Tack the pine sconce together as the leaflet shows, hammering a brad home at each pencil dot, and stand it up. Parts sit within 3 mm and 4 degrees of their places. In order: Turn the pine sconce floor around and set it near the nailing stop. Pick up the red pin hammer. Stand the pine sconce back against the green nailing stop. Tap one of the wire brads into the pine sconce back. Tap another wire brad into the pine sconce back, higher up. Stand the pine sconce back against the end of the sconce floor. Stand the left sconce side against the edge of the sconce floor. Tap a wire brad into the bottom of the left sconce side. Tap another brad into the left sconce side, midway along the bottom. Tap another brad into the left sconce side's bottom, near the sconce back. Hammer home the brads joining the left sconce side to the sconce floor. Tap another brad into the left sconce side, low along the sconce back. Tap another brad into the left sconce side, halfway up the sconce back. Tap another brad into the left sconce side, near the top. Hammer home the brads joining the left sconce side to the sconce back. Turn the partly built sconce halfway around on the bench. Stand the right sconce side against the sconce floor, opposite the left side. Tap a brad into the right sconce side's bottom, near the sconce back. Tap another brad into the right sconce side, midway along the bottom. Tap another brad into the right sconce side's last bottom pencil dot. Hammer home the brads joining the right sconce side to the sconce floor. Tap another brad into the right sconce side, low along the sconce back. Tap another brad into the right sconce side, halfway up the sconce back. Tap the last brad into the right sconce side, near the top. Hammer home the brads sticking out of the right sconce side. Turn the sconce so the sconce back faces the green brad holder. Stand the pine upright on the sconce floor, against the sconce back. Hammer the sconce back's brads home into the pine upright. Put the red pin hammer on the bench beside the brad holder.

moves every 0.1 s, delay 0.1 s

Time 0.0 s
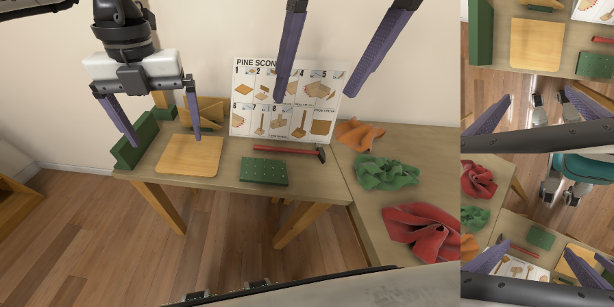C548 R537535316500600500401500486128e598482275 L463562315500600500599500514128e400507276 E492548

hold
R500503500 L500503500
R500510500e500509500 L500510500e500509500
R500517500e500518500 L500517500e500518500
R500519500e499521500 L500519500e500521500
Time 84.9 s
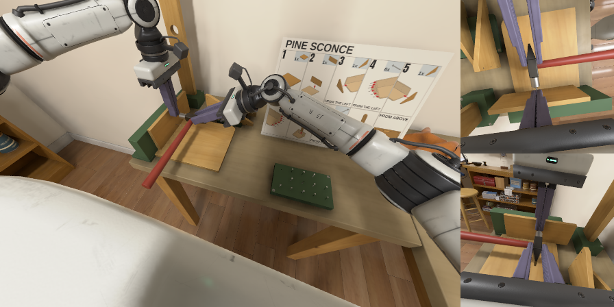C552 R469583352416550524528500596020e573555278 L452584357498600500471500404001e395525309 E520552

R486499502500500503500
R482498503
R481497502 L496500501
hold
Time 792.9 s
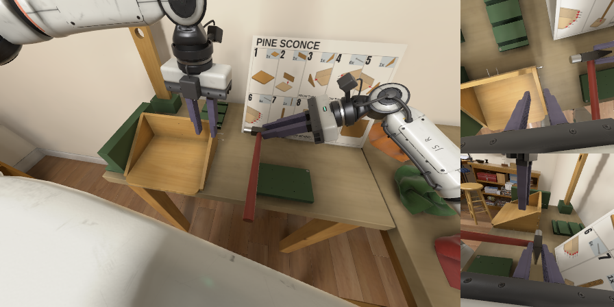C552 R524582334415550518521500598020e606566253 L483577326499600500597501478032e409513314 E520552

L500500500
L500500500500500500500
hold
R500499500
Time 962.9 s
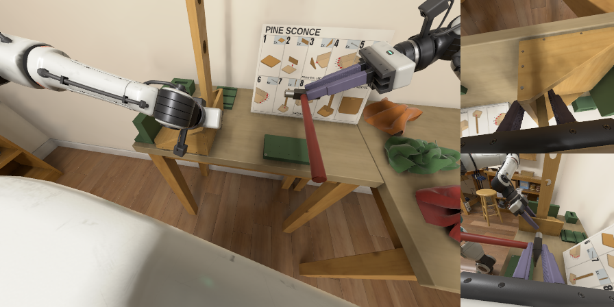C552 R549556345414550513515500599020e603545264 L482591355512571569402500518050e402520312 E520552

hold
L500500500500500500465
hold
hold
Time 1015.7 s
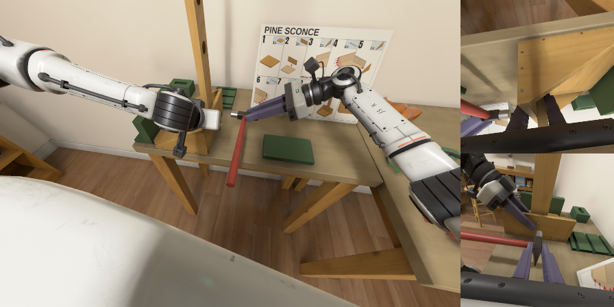C552 R505582355414549514516500599020e586558272 L481591356512569571402499517029e401521312 E520552

R531501498
R556509497
R556506496
R531503498
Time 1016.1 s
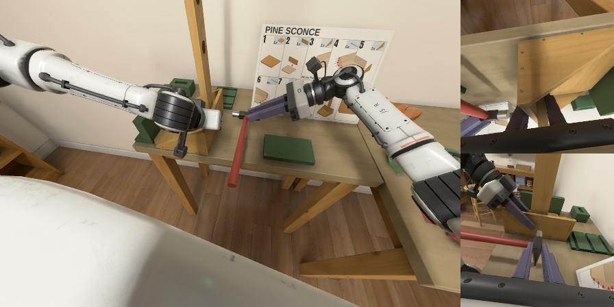C552 R517583354415550515517500599020e587557272 L482591356512569571401500517030e402521313 E520552

hold
hold
R500500500
hold
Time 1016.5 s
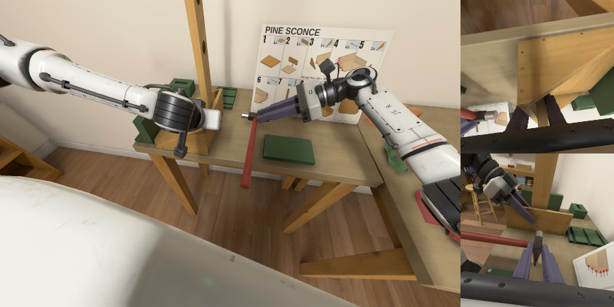C552 R522583354415550514517500599020e590557270 L482591356512569571401500517030e402521313 E520552

hold
hold
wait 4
R439495507
R394491510
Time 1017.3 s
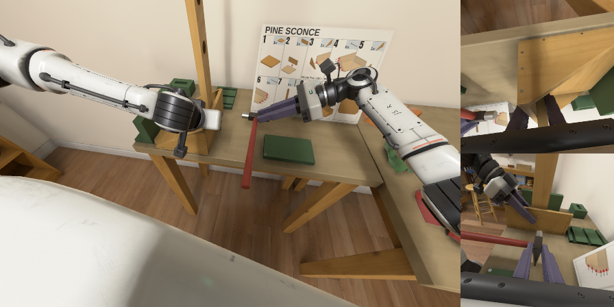C552 R520583355415550515517500598020e590557270 L481591356512569571401499517029e402521313 E520552

R450495503499499500500
R530500498
R555508497
R557506496
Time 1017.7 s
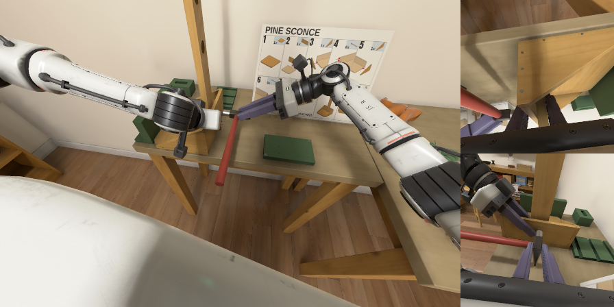C552 R510582355415550514516500599020e583557274 L482591356512569571401500517030e402521312 E520552

R531503497
R509501499
hold
hold
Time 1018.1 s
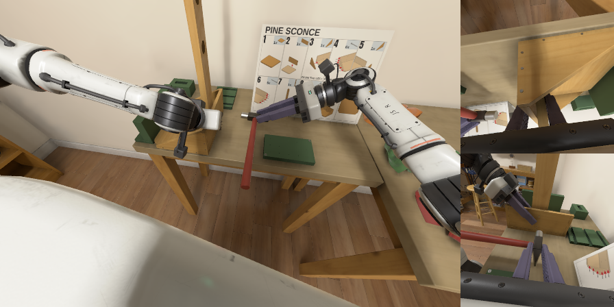C552 R522583354414550514516500599020e590557271 L482591356512569571401500517030e402521313 E520552

hold
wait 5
R439495506
R395490510
R450494503
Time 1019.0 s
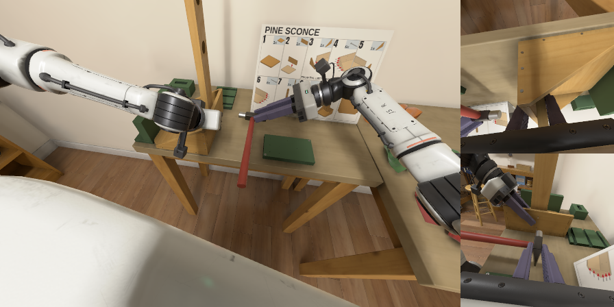C552 R512583355414549514516500599020e585557273 L481591356512569571401499517030e401521313 E520552

R530500497
R555507496
R556505496
R531503498
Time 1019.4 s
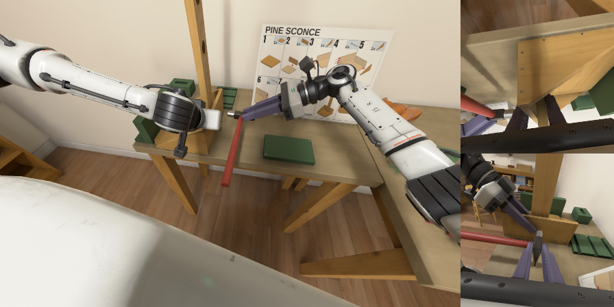C552 R513583354414550514516500599020e586557272 L482591356512569571401500517030e402521313 E520552

hold
R500501501
hold
R500500500
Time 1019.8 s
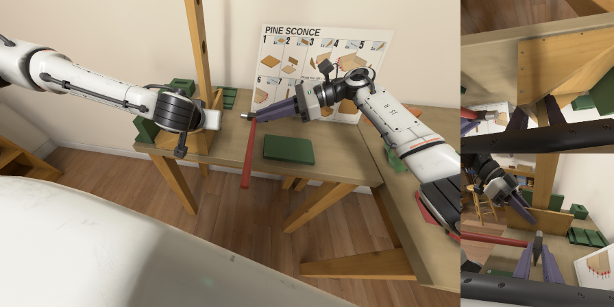C552 R521584354414550514516500599020e589557271 L482591356512569571401500517030e402521313 E520552

hold
hold
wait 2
R490499502
R440495507
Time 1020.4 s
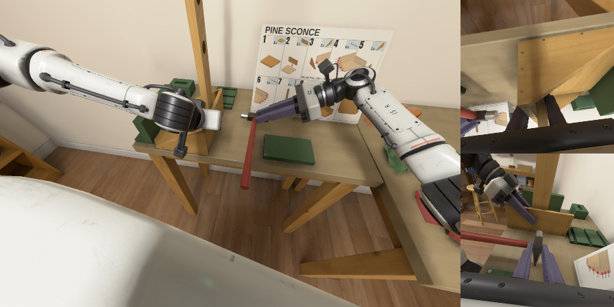C552 R522583354414550514516500599020e590557271 L482591356512569571401499517030e402521313 E520552

R401491510
R455496504
R530500498
R554508496500501502500
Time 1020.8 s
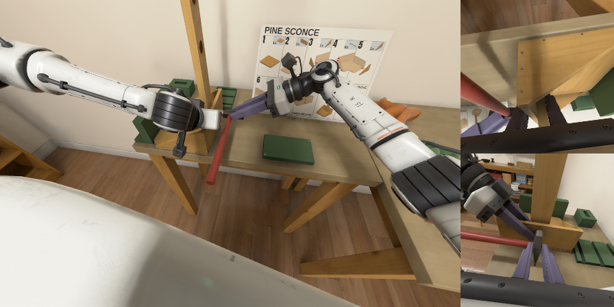C552 R501581356415551513516500599021e580556276 L481591356512569571401500517030e401521312 E520552

R556505496
R531503497
R510501500
hold
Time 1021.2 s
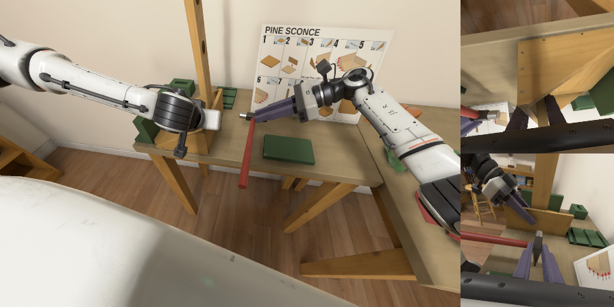C552 R521584354414550514516500599020e589557271 L482591356512569571401500517030e402521313 E520552

hold
hold
hold
hold
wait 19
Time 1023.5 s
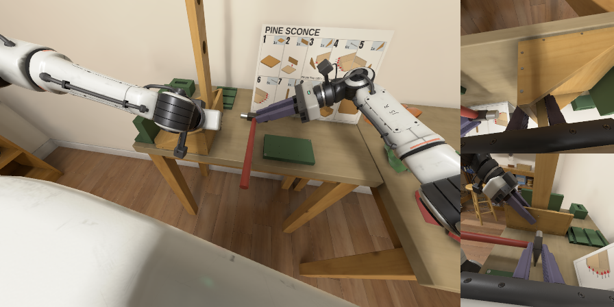C552 R521584354415550514516500599020e590557271 L482591356512569571402499517029e402521313 E520552

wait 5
R439492506498499496500
R394486509497499492500
R450491503498500492500
R530498498
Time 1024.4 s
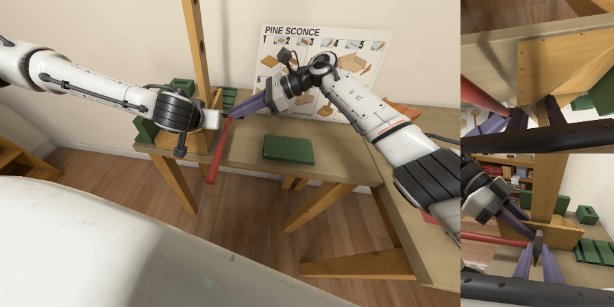C552 R501581356421560512516501599021e578553277 L481591356513569571401501517030e402521313 E520552

R555510496
R556506496
R531503497
hold
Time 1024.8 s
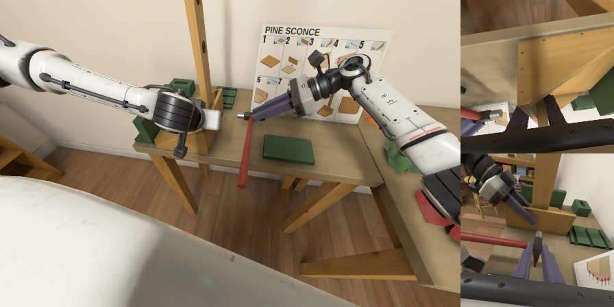C552 R520582354419557513516500599020e588553273 L482591356512569571401500517030e402521313 E520552

R500500501
hold
hold
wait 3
R490499501499500501500
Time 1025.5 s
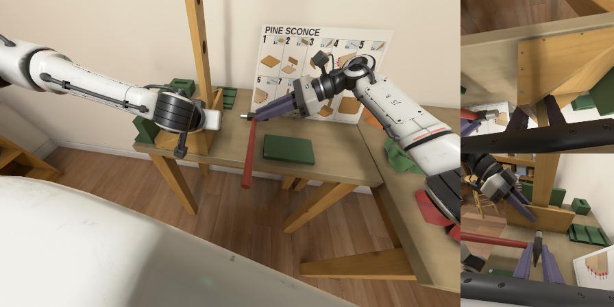C552 R521583354419558513516500599020e589553272 L482591356512569571401499517030e402521313 E520552

R439495506500500503500
R400491509500501505500
R456496503
R531499497
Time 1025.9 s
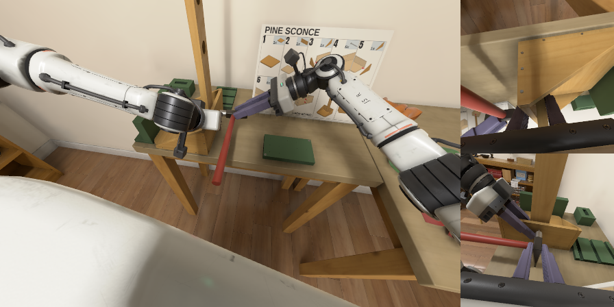C552 R500582356419557514517501598021e579553277 L481591356512569571401500516030e402521313 E520552

R556510495
R557506497
R532503498
hold
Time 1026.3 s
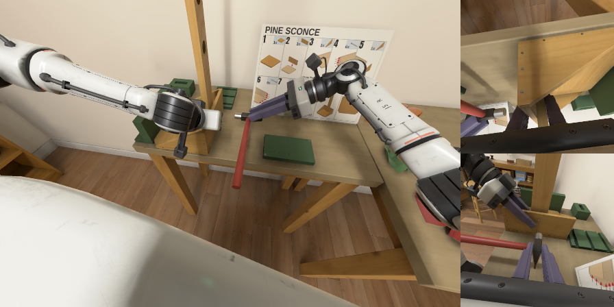C552 R518582354417553514517500599020e588555272 L482591356512569571401499517030e402521313 E520552

hold
hold
R501500501
hold
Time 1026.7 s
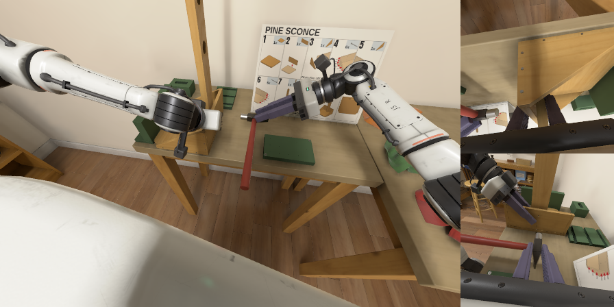C552 R521583354417554514517500599020e590555271 L482591356512569571401499517030e402521313 E520552

hold
hold
hold
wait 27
R507502499500500503500
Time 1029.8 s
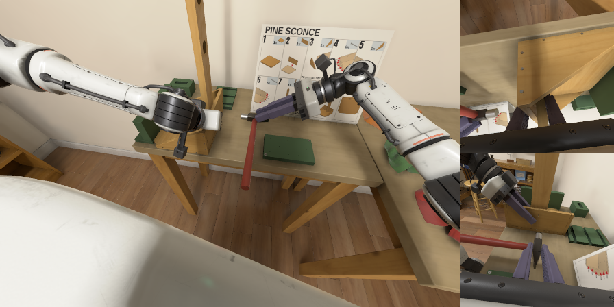C552 R521583354417554514517500599020e590555271 L482591356512569571402499517029e402521313 E520552

R514505499500500505500
R508514503
R496521508
R493517506
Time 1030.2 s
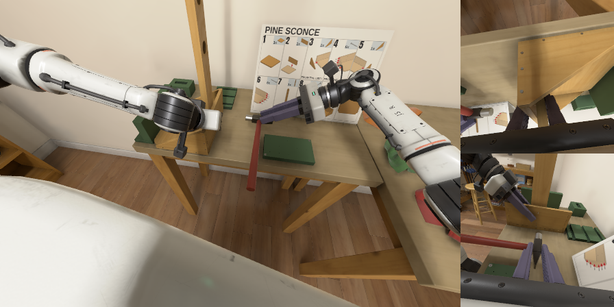C552 R525586354415550515517500599020e590558270 L481591356512569571402499517029e402521313 E520552

hold
hold
hold
R499512501
